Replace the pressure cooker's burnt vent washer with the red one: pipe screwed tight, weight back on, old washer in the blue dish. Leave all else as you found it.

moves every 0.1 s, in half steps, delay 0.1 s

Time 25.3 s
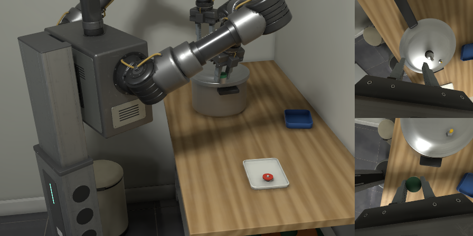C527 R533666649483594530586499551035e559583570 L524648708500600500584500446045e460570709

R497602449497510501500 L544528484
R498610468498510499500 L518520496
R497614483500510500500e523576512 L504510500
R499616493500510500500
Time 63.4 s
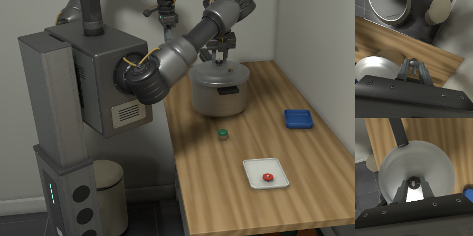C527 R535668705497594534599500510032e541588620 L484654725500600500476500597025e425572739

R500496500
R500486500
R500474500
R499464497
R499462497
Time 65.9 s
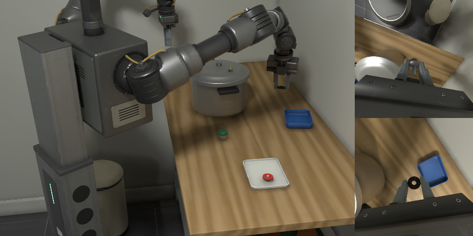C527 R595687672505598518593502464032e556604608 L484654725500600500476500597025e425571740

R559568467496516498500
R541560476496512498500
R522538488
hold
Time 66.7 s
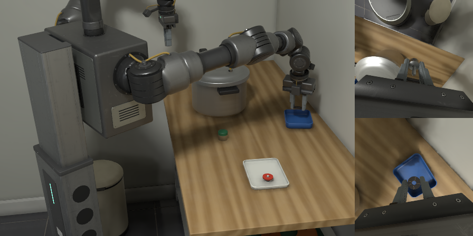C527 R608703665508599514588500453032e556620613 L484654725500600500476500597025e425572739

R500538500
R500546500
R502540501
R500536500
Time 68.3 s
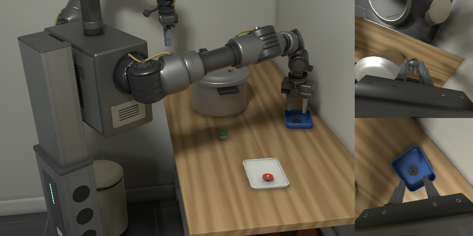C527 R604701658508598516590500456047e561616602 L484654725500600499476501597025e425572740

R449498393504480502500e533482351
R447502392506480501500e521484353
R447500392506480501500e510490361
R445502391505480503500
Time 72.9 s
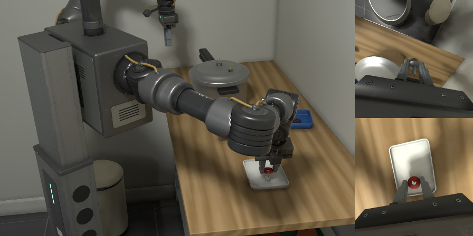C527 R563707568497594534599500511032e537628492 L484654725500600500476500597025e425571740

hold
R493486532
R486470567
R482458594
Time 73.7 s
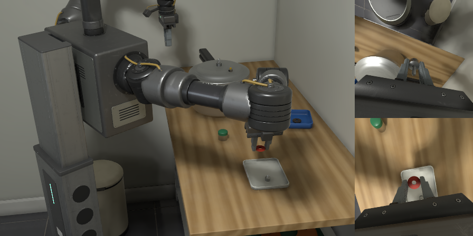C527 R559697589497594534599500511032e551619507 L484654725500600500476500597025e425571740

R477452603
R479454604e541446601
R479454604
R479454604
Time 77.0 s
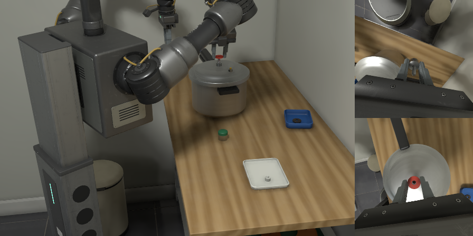C527 R535662704497594534599500511032e543589619 L484654725500600500476500597025e424572740

R499514497
R499516497
R500520500
R502520501
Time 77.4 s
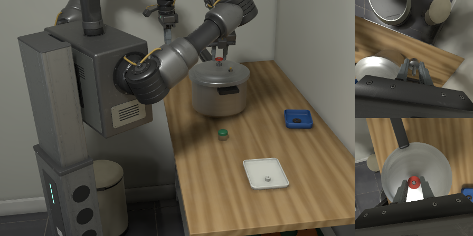C527 R535665704497594534599500511032e543591619 L484654725500600500476500597025e424572740

R500512500
hold
hold
R500500500500500500516
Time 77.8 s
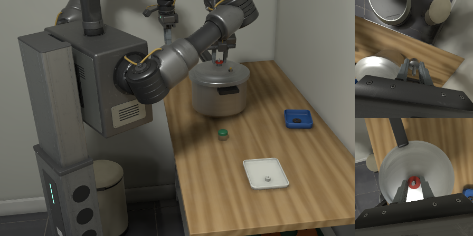C527 R535668704497594534599500511032e544592619 L484654725500600500476500597025e424572740

hold
hold
hold
R498496499
R499474497
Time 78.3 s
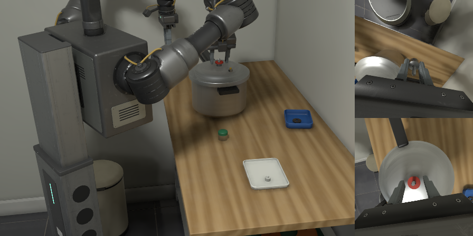C527 R535668705497594534599500511048e544592620 L484654725500600500476501597025e424572740

R499452493500500500512
R499446470500498500500
R498460443500494500500 L504498497
R499478414500492500500e536472424 L531498484502494501500e531494482
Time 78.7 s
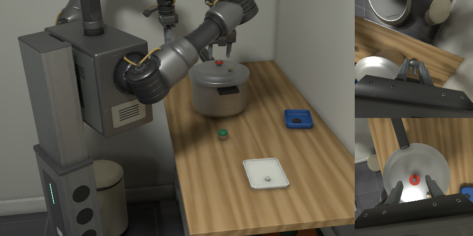C527 R535661702496594534599500511060e544588617 L484654725500600499476501597025e425572740

R499494396499490502500 L562498471502488501500e561494468
R500506386499490502500 L587500461502484501500e583498457
R500516386499490502500 L600500459500482500500e590506451
R497528391499488502500 L602500458500480500500e592510443
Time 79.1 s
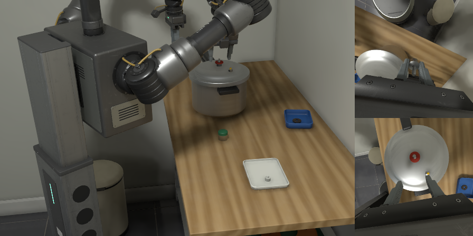C527 R534658683494594534599500517060e552584600 L494654721500600500470500595025e435571734

R495538394498488499500 L600500459501478498500e590512438
R496550397498488499500 L600500457501478498500e589516431
R496558402499488502500 L601500455501478498500e588520424
R497568404499488502500 L600502457501480498500e585526417
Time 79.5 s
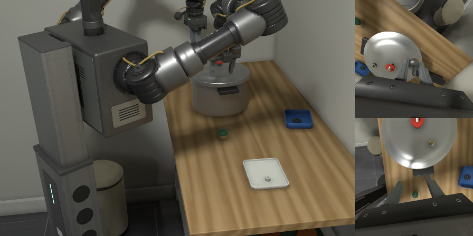C527 R534665662492594533597499525060e560587582 L515654712499600500456500590025e454573721

R499574410499488502500 L594506460501484498500e577530415
R496580419500488500500 L568516472501488498500
R496586433500490500500 L539524486
R496596455498490499500 L515530497
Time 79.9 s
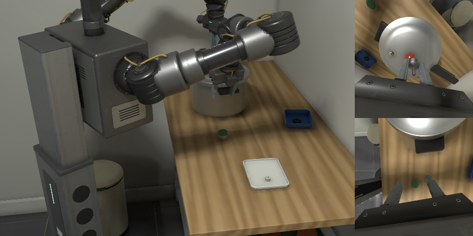C527 R534680644489594533595500533060e566598567 L533656704500600500446499584025e469579705

R497602476498490499500 L504532502498498499500
R497588492500492500500e512562504 L499522502
R499566497e507542504
R500536500
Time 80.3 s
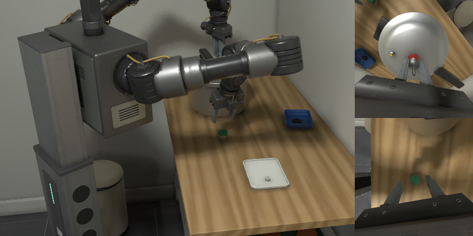C527 R533699637487594531592500539060e569612564 L535661704500600500444500583025e472583706

R498512499500500500500
hold
hold
hold
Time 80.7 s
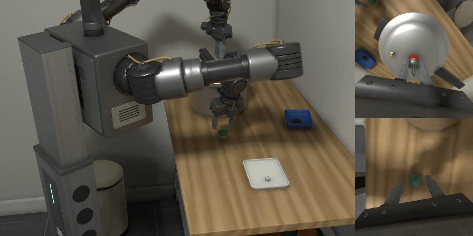C527 R533704637487594532592500539060e569615565 L535661704500600500444500583025e472583706

L500502500
L501506498
R500498500 L500510500
L500512500
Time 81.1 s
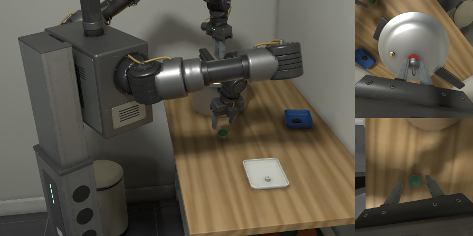C527 R533704637487594531592500539060e569615565 L535662704500600500444500583025e472584706

L500514500
L500512500
hold
L500502500
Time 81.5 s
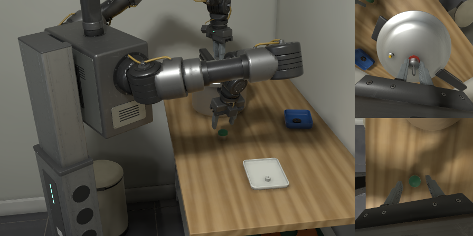C527 R533703637487594531592500539060e569615565 L535665704500600500444500583025e472585706

hold
hold
R500522500500500500494 L500502500500546500500
R501540498 L500502500500592500500e494476490
R501548498 L500502500500618500500
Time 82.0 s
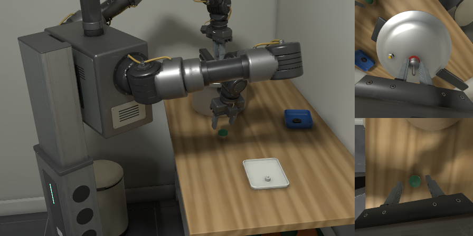C527 R533705637487594532592500539060e569616565 L535665704500600500453500588025e472585706

R501540498 L500502500500618500500
R500532500 L499502502500618500500e496490494
R500524500500500500460 L499502502501618498500e497496501
R500514500500500500460 L499502502500616500500e499500502
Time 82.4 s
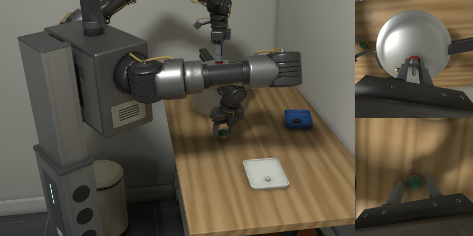C527 R533713637487594531592500539054e570622566 L535665704500600500533500595025e471580704

R499504502500500500460 L499502502500616500500e499500502
L499502502500620500500e499500502
L500502500500618500500e499502502
L500502500500616500500
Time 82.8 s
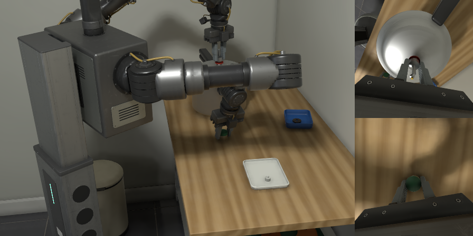C527 R533715637486594531592500539035e570624566 L535665704500600500591500540025e471580704

L500502500500618500500e497500501
L500502500500618500500e498502504
L501502503500616500500e500504504
L501500503500618500500e498502504
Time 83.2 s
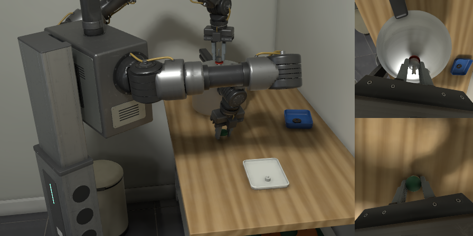C527 R533715637486594531592500539035e570624566 L535665704500600500592500461025e471580704

R500500500 L502500501500618500500e499502502
R500492500 L502500501500618500500e499502502
R500484500 L502500501500620500500
R500476500 L502500501500620500500e499500502
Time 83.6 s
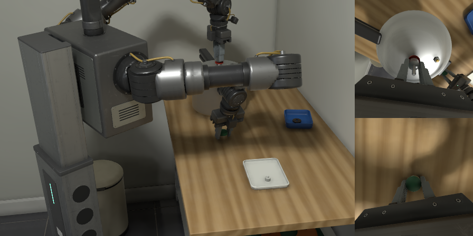C527 R533714637486594531592500539035e570623566 L535665704500600500534500406025e471580704

R500474500 L500500500500620500500e501502503
R502482501 L500500500500616500500e501502503
L500500500500616500500e500502500
L500500500500616500500e500502500
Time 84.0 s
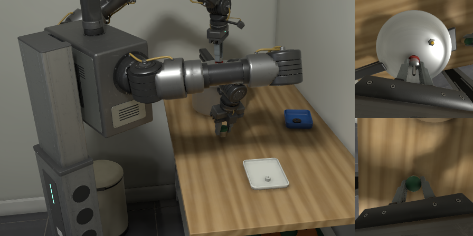C527 R533710637486594531592500539035e570620566 L535665704500600500454500411025e471580704

L500500500500618500500e500500500
L500500500500618500500
L500500500500620500500
L500500500500620500500
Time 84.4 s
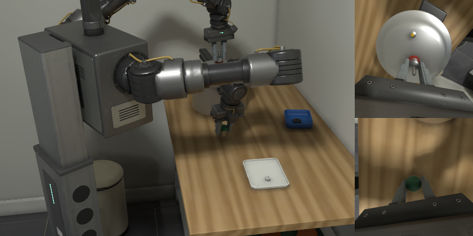C527 R533710637486594531592500539035e570620566 L535665704500600500404500472025e471580704

L500500500500612500500e497484485
L500500500500572500500
L500500500500530500500
hold
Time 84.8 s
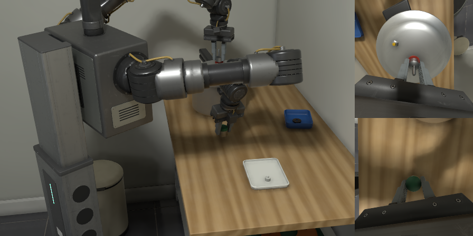C527 R533710637486594531592500539035e570620566 L535665704500600500409500542025e470576701

hold
L500500500500500500510
L500500500500500500509
hold
hold
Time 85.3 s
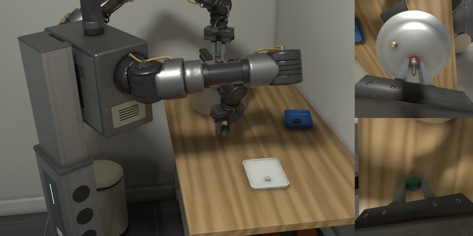C527 R533710637486594531592500539035e570620566 L535665704500600500411500545031e470576700

R499494502 L500500500500492500500
R499468506500496500500 L500500500500454500500
R498438513500492500500 L499500502500412500500
R498414517500488500500 L497500501500388500500
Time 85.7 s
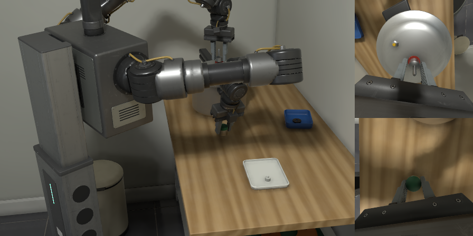C527 R533708638486594531592500540035e570619566 L535665704500600500406500534034e470577701

R496404521498488499500 L497500501500384500500
R498398521498486499500e485422508 L498500499500382500500
R498398521500486500500e481422506 L500500500500382500500
R498398521500486500500 L500498500500382500500
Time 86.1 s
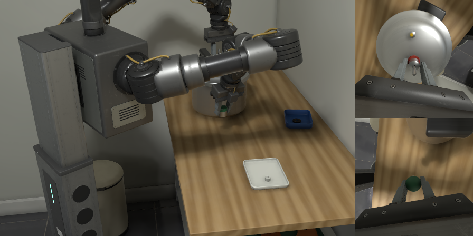C527 R533689641484594530588500548034e567605567 L535665704500600500410500456034e471581705

R496396521500488500500 L501500498500382500500
R496398521500488500500 L498500499500384500500e505516507
R498398521500486500500 L497500501500382500500e504506502
R498396521500486500500 L500498500500382500500e499496497
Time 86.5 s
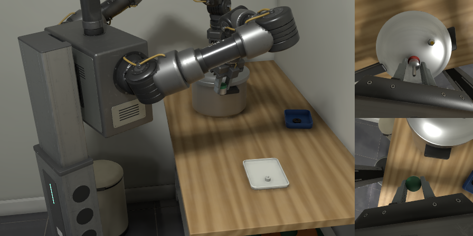C527 R532669645481594528583500555034e563592567 L535665704500600500470500405034e472586707

R498400521500488500500 L500500500500382500500e500496496
R497410519500488500500 L500500500500382500500e501500498
R499426515500490500500 L498500499500380500500e502502501
R499456511 L500498500500384500500e500500500
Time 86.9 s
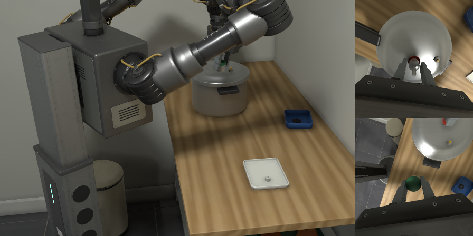C527 R532649649479594526578500563034e558580569 L535665704500600500551500414034e472586707

L500500500500382500500e500500500
L500500500500382500500e501498498
L500500500500384500500e501498498
L500500500500384500500e500500500
